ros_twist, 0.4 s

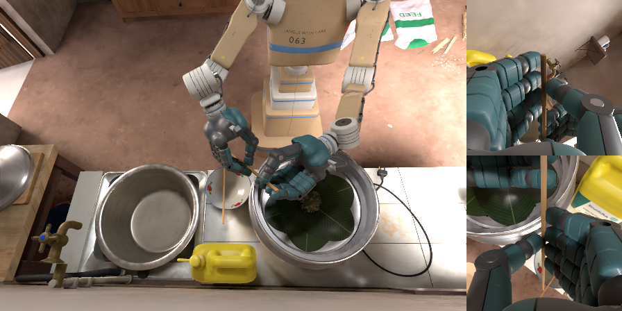R 743 -289 448, 48 37 -80, 58 -81 -3, 1, tips 0 -16 180, 43 11 183, 14 11 183, -14 11 183, -43 11 183. L 828 -216 514, 54 -84 3, -52 -30 80, 2, tips 0 14 179, 43 -14 183, 14 -14 183, -14 -14 183, -43 -14 183. Camera 1050 -267 1137, -43 -7 -90, -1 100 -7

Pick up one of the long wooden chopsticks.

right_twist: {linear: {x: 0.000, y: 0.000, z: 0.000}, angular: {x: 0.00, y: 0.00, z: 0.00}}
right_gripper: {position: 0.000}
right_thumb: {thumb_x: 0.000, thumb_y: 0.000, thumb_z: 0.000}
right_index: {index_x: 0.000, index_y: 0.000, index_z: 0.000}
right_middle: {middle_x: 0.000, middle_y: 0.000, middle_z: 0.000}
right_ring: {ring_x: 0.000, ring_y: 0.000, ring_z: 0.000}
right_little: {little_x: 0.000, little_y: 0.000, little_z: 0.000}
left_twist: {linear: {x: -0.006, y: 0.004, z: 0.004}, angular: {x: 0.00, y: 0.00, z: 0.00}}
left_gripper: {position: 0.000}
left_thumb: {thumb_x: 0.000, thumb_y: 0.002, thumb_z: 0.001}
left_index: {index_x: 0.000, index_y: 0.000, index_z: 0.000}
left_middle: {middle_x: 0.000, middle_y: 0.002, middle_z: -0.003}
left_ring: {ring_x: 0.000, ring_y: 0.002, ring_z: -0.003}
left_little: {little_x: 0.000, little_y: 0.002, little_z: -0.003}
